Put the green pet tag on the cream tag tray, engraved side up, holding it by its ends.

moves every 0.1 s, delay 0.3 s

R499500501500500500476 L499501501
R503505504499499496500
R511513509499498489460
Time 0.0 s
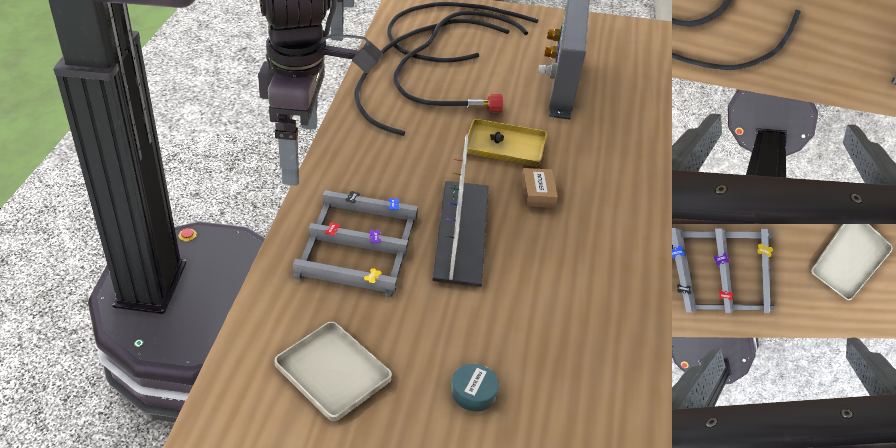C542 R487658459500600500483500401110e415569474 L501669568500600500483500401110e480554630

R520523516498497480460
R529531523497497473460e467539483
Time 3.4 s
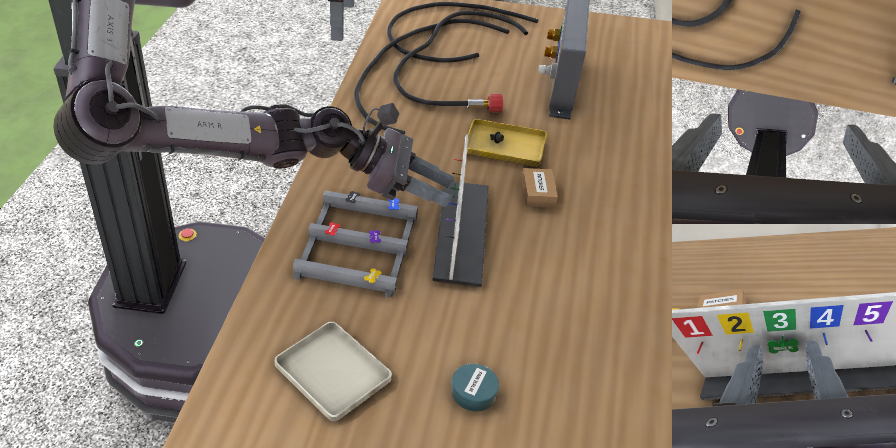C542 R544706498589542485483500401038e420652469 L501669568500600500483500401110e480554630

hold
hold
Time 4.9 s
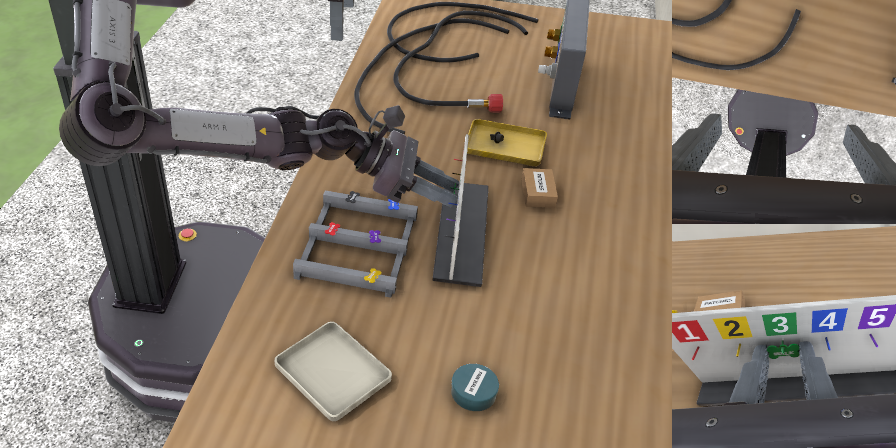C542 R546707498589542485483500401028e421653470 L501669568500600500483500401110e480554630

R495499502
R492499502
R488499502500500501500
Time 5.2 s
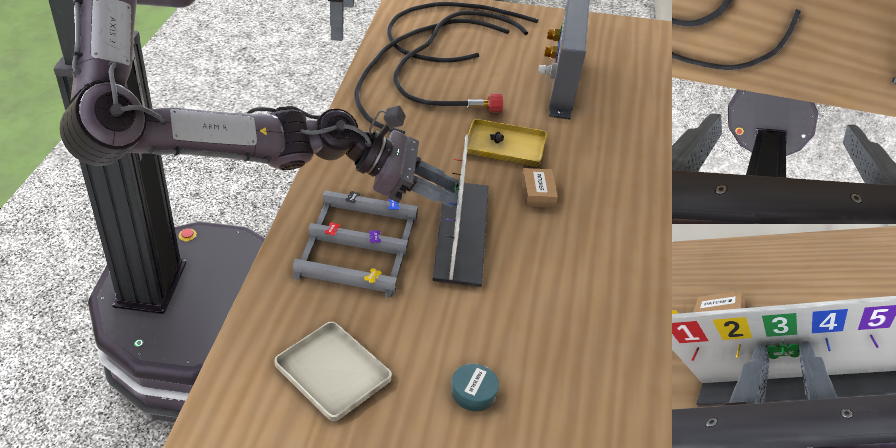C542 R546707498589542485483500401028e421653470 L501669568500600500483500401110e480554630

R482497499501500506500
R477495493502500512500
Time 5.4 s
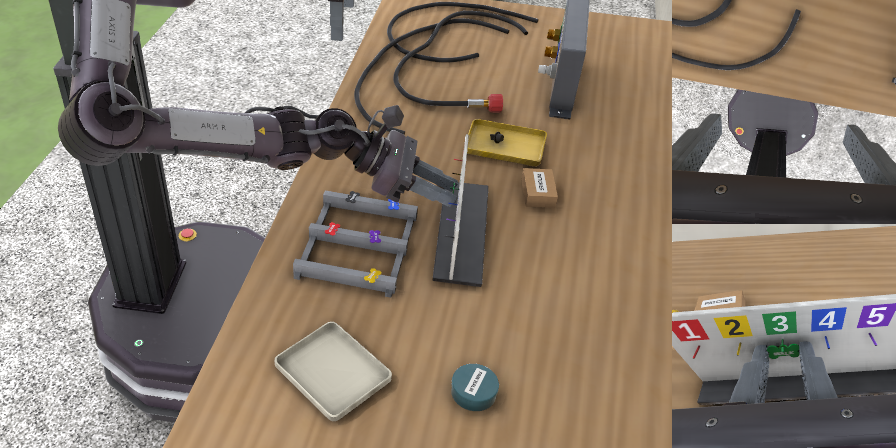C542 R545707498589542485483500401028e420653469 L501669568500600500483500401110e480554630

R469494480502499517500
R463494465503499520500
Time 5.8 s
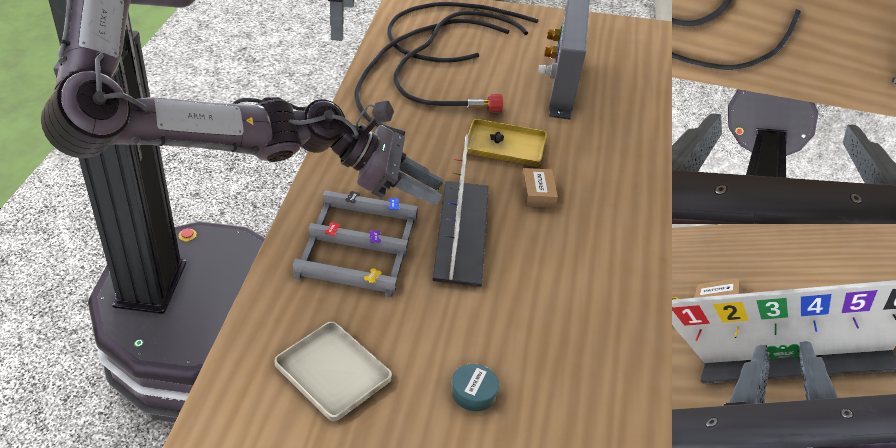C542 R538705497585551486483501401028e417645465 L501669568500600500483500401110e480554630

R470499446503500518500
R472501445503500517500
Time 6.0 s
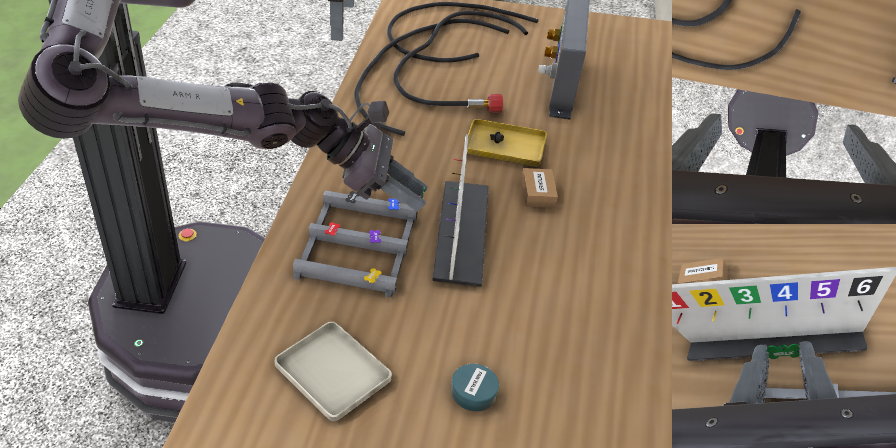C542 R530704489577563488484500401028e413632461 L501669568500600500483500401110e480554630

R474502445502501516500
R475504445502501515500
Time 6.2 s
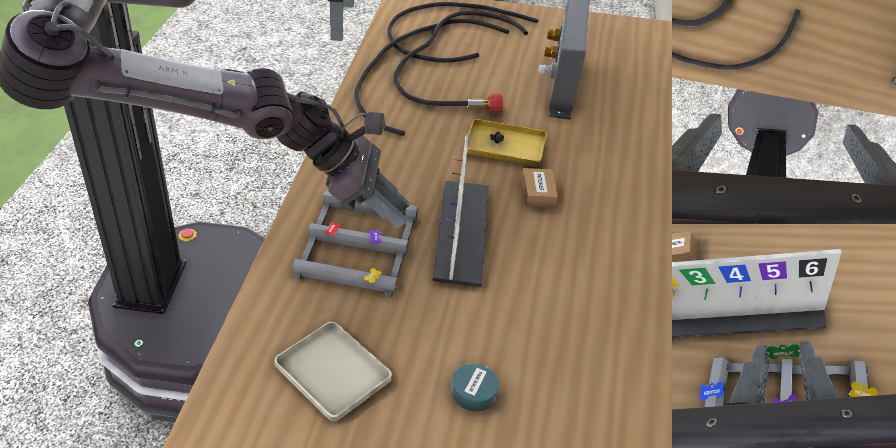C542 R522703478567573489484500401028e411621459 L501669568500600500483500401110e480554630

R476505445502500516500
R477507445502500517500
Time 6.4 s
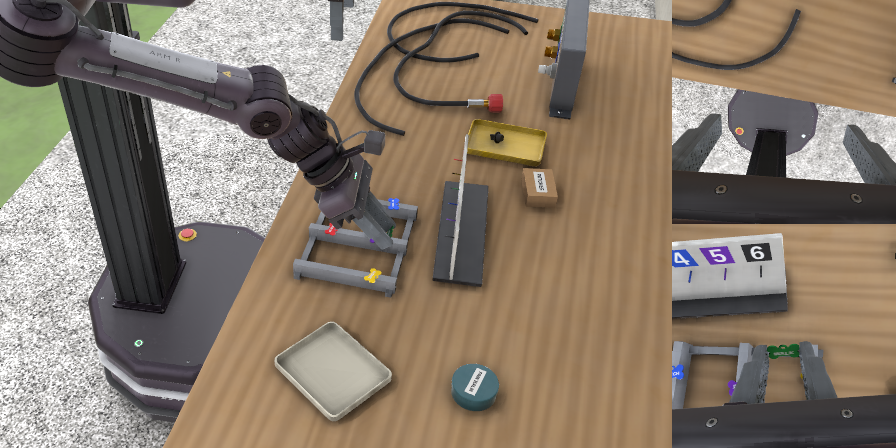C542 R516704466557582491484500401028e410614459 L501669568500600500483500401110e480554630

R479510450502500517500e522538501
R481513456503500517500e534540504
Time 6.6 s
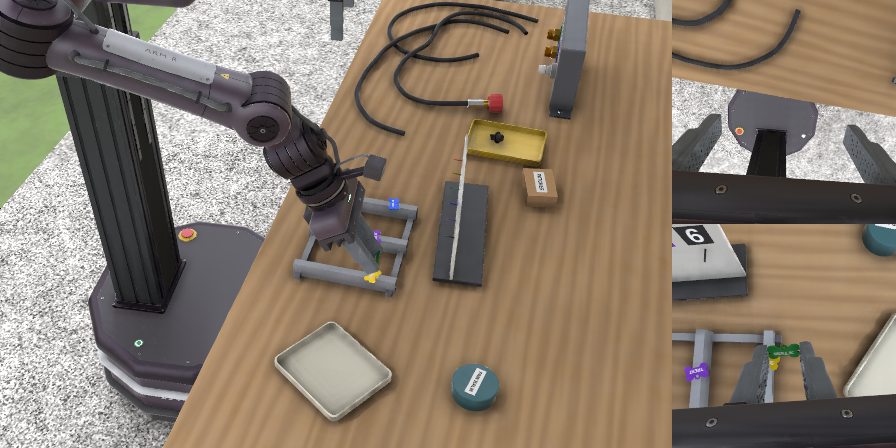C542 R511704453547588492484500401028e409613459 L501669568500600500483500401110e480554630

R484514464502500516500e542536507
R486518475502500517500e550525510
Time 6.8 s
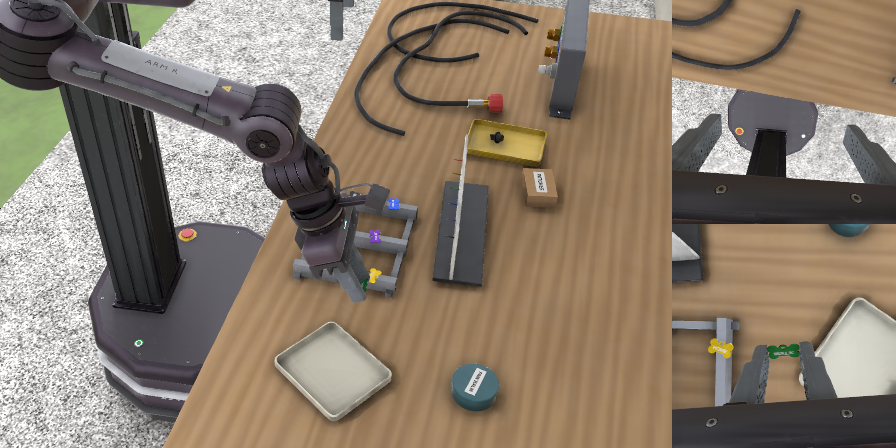C542 R506706441536593494484500401028e411619459 L501669568500600500483500401110e480554630

R490518485502499515500e550513511
R495512494501499511500e541503509
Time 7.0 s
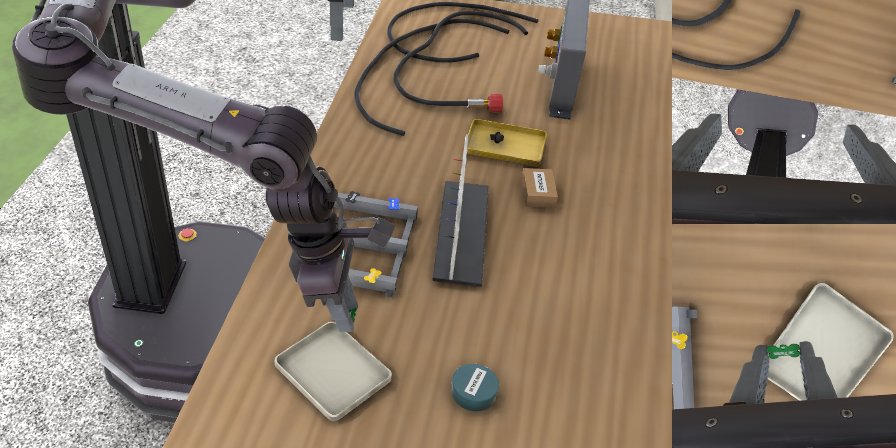C542 R502708430524597496484500401028e418627460 L501669568500600500483500401110e480554630

R497507498500500507500e527499507
R499502500499500503500
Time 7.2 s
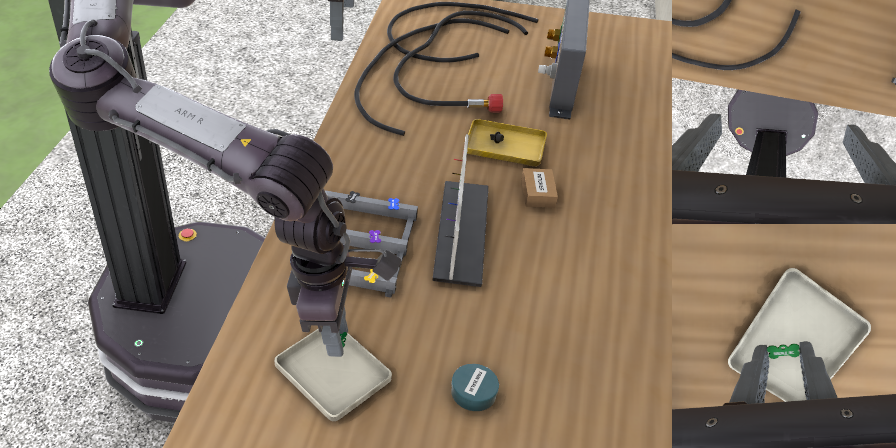C542 R498712424512599499483501401028e428633462 L501669568500600500483500401110e480554630

R499501501
hold
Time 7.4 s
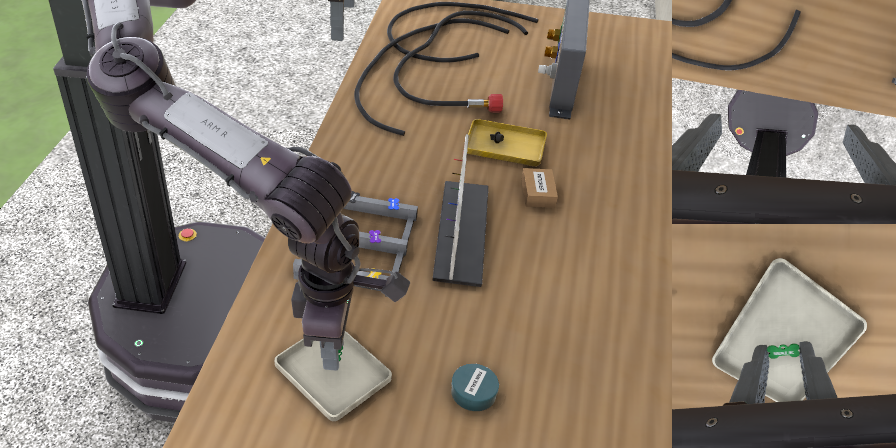C542 R497715422503600501484501401028e437634464 L501669568500600500483500401110e480554630

hold
R499507501
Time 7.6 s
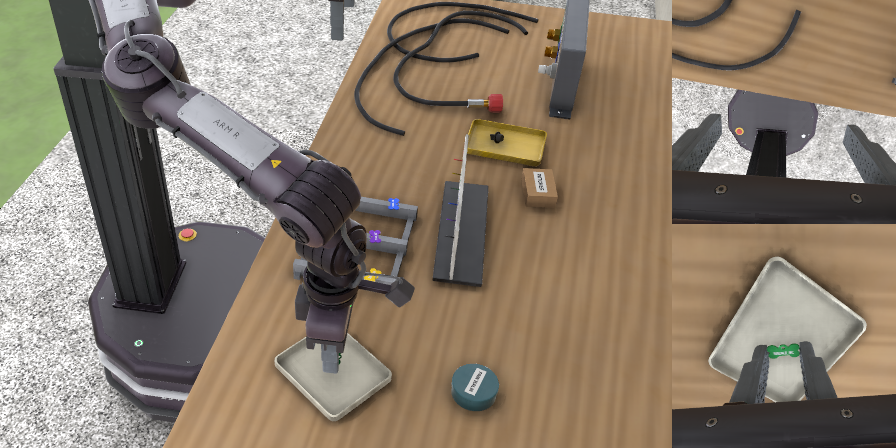C542 R497716422500600501484501401028e440634465 L501669568500600500483500401110e480554630

R499513501
R499514501
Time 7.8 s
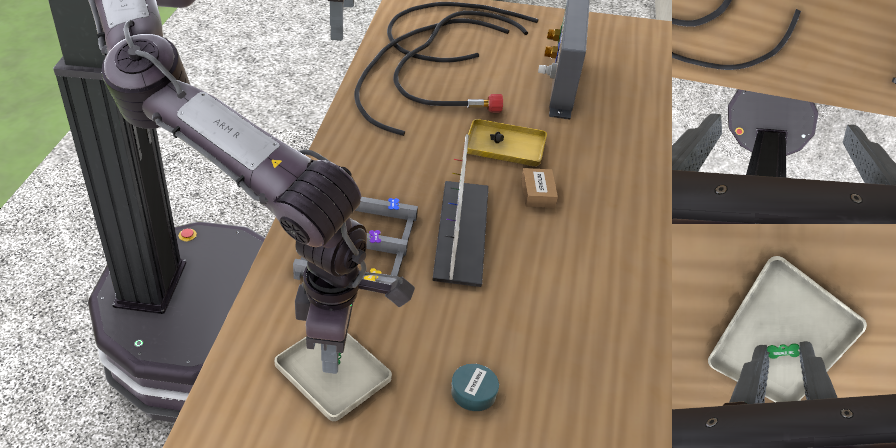C542 R497716421500600500484500401028e440634465 L501669568500600500483500401110e480554630

R499511501
R500507501499500500500
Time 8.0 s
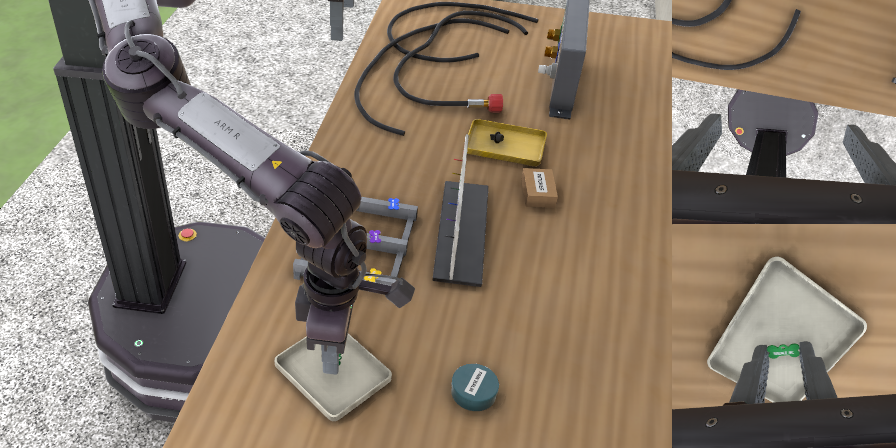C542 R497717421500600500484500401028e440634465 L501669568500600500483500401110e480554630

R500503502
R499501502
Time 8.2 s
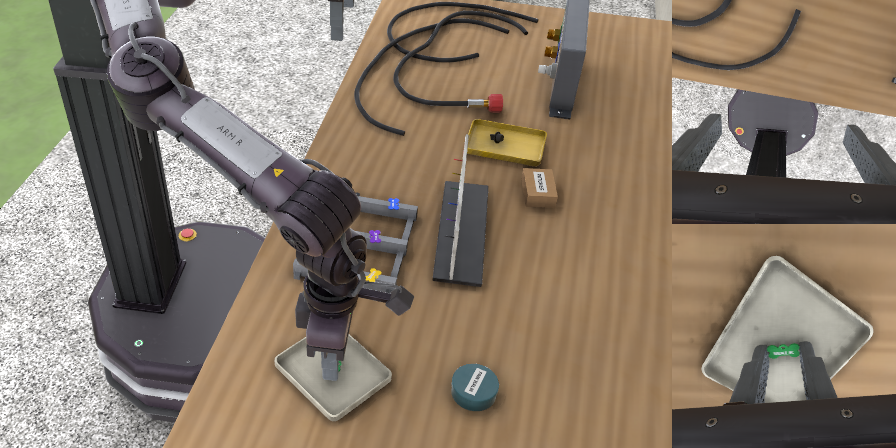C542 R497720421500600500484500401028e441635466 L501669568500600500483500401110e480554630

hold
hold
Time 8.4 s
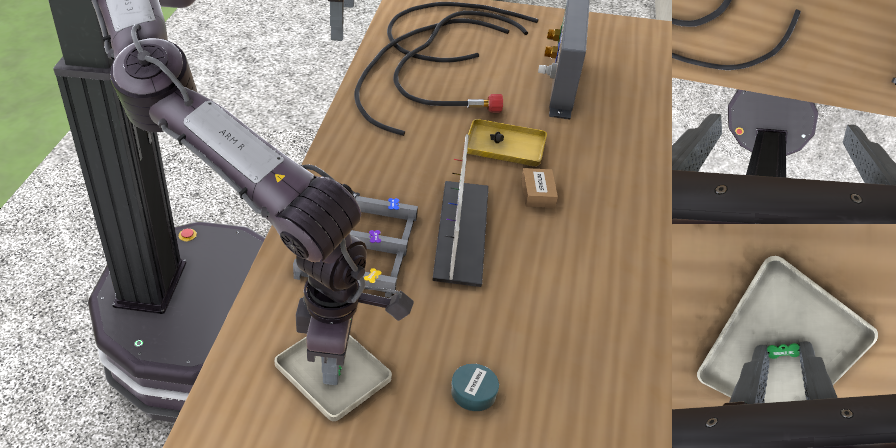C542 R497722421500600500484500401028e442636466 L501669568500600500483500401110e480554630

R499501501500500500515
hold
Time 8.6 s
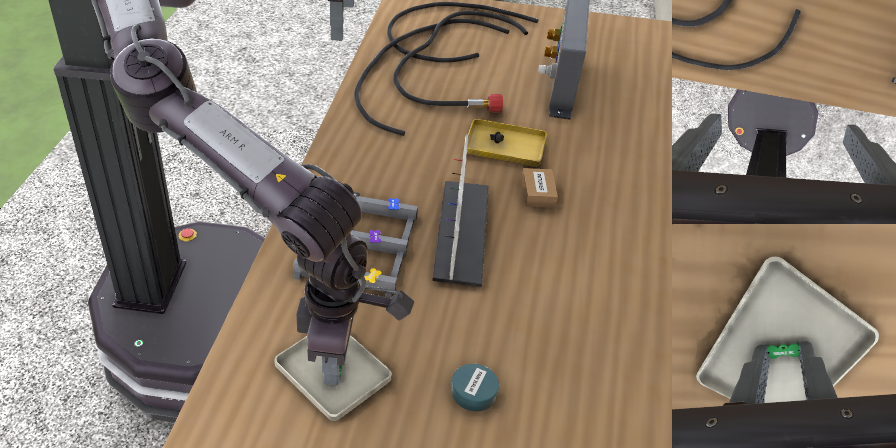C542 R497722421500600500484500401028e441636466 L501669568500600500483500401110e480554630

hold
hold
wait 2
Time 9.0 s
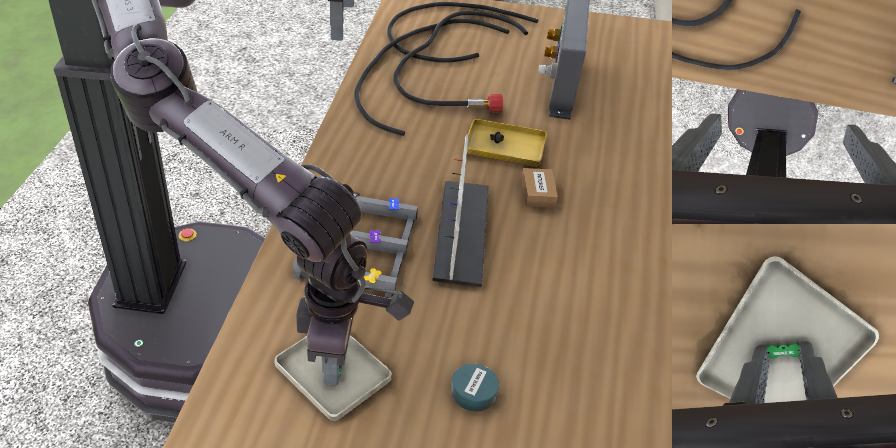C542 R497722421500600500484500401028e442636466 L501669568500600500483500401110e480554630

R499496501
R499489501
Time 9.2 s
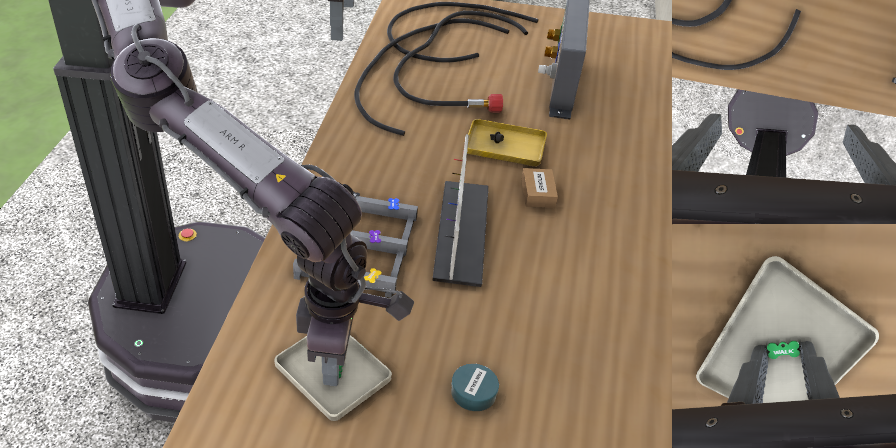C542 R497722421500600500484500401037e442636466 L501669568500600500483500401110e480554630

R499480501500500500518
R500471501e497483495
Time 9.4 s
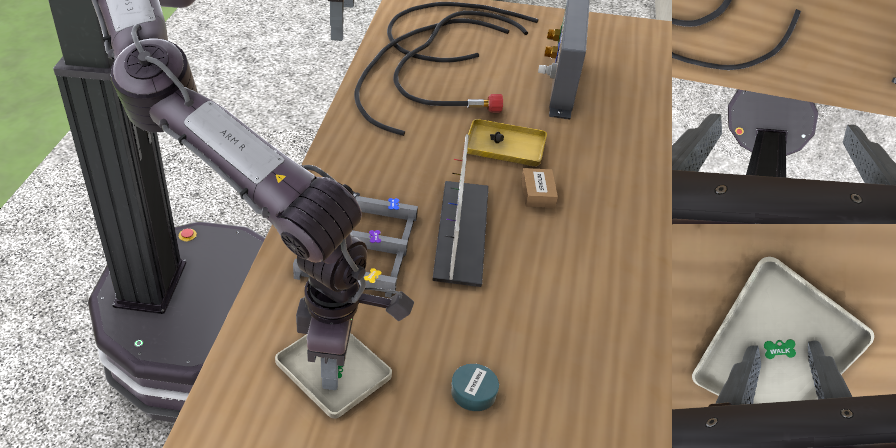C542 R497722421500600500484500401042e442636466 L501669568500600500483500401110e480554630

R500467502500500500521e497471492
R499466502e497466492
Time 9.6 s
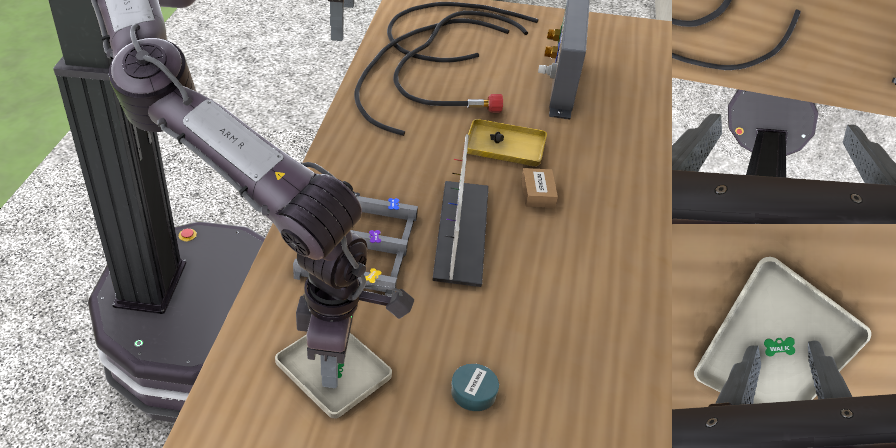C542 R497720421500600500484500401043e441635465 L501669568500600500483500401110e480554630

R497470501e496470495
R497479501e498482498
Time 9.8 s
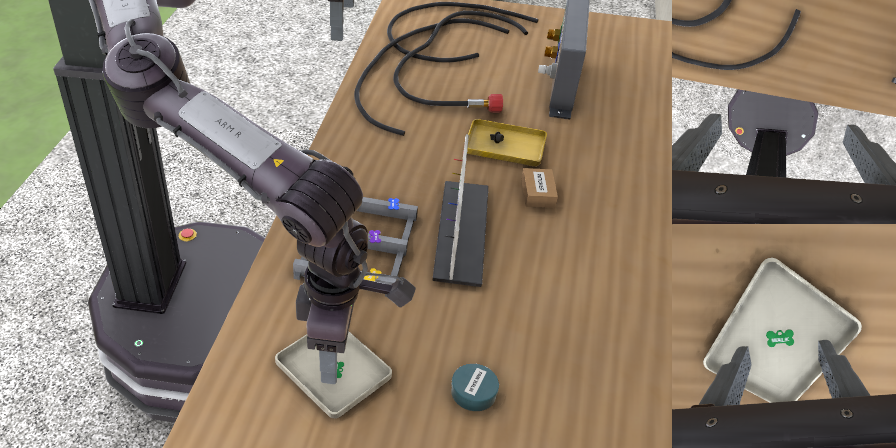C542 R497714421500600500484500401061e440632464 L501669568500600500483500401110e480554630

R498488501e502490499
hold
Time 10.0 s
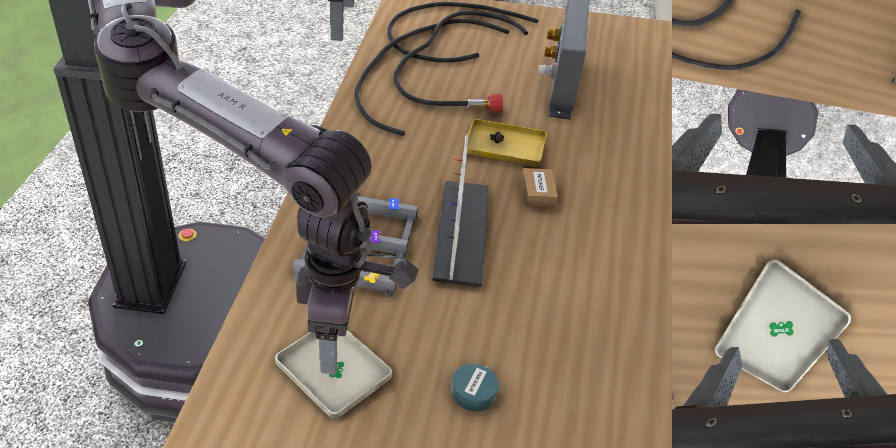C542 R498706422500600500484500401077e438624462 L501669568500600500483500401110e480554630

R499499501
hold
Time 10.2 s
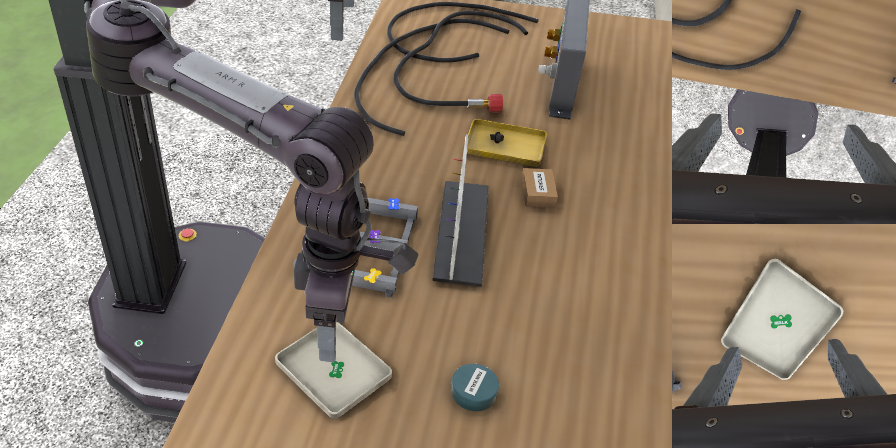C542 R497701421500600500484500401077e437620461 L501669569500600500483500401110e480554630

hold
hold
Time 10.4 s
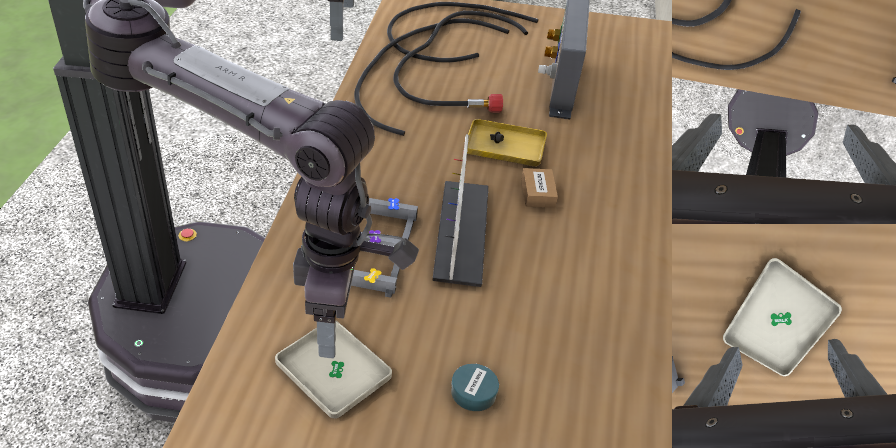C542 R497700421500600500484500401077e437618461 L501669568500600500483500401110e480554630

hold
hold
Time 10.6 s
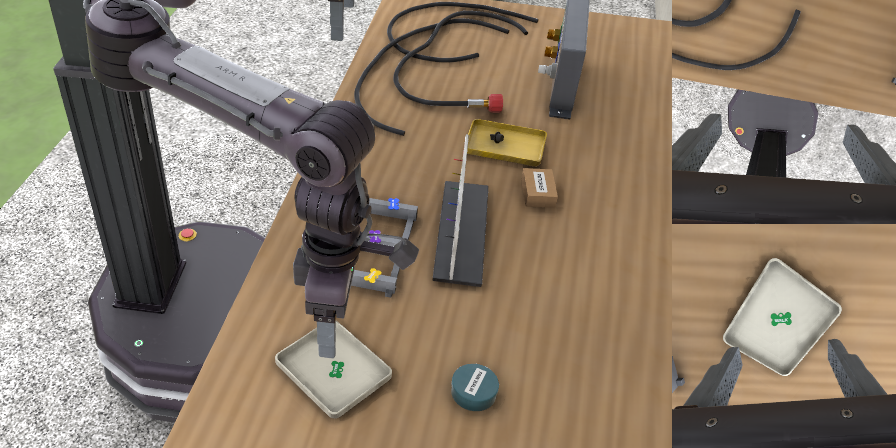C542 R497700421500600500484500401077e437618461 L501669568500600500483500401110e480554630

hold
hold
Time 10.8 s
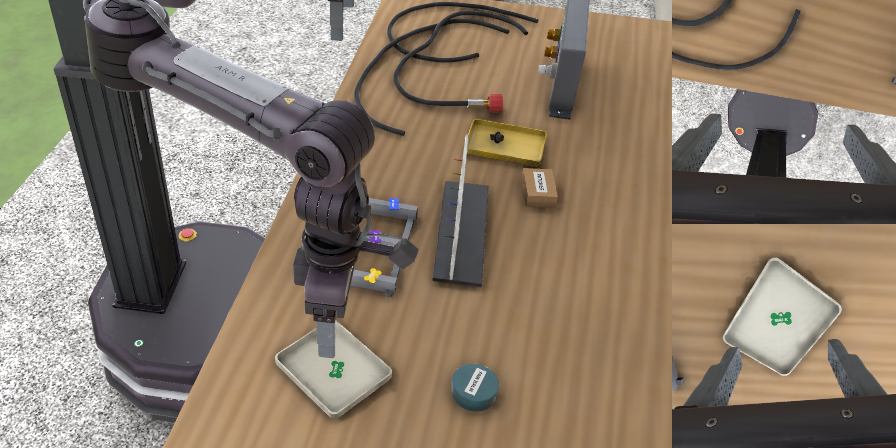C542 R497700421500600500484500401077e437618461 L501669568500600500483500401110e480554630

hold
hold
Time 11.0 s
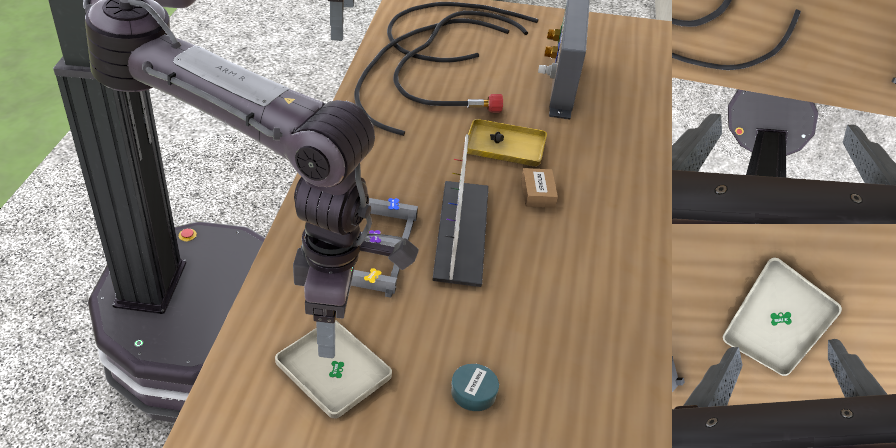C542 R497700421500600500484500401077e437618461 L501669568500600500483500401110e480554630

hold
hold
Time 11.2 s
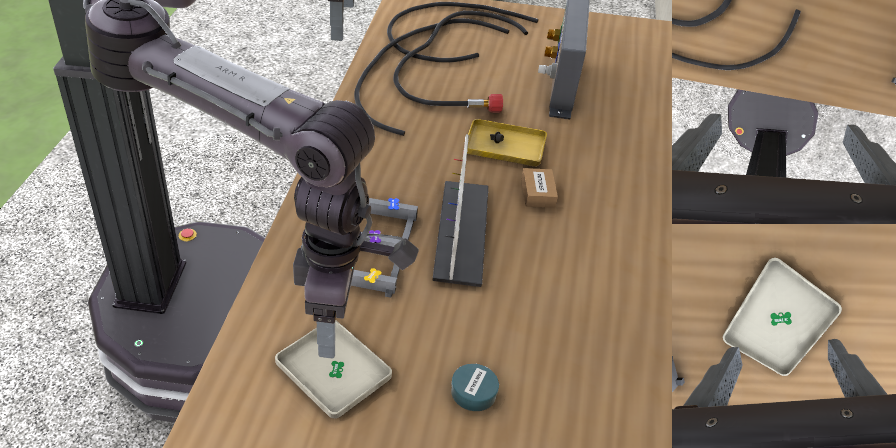C542 R497700421500600500484500401077e437618461 L501669568500600500483500401110e480554630

done
